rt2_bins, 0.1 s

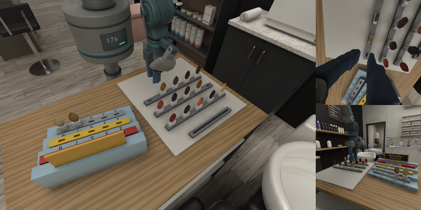R 551 -15 129, 0 -1 -100, 100 -8 0, 23. Base. Camera 954 -311 551, -52 40 -76, 59 80 2

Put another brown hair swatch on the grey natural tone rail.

0 130 146 126 128 128 130 190 128 128 128
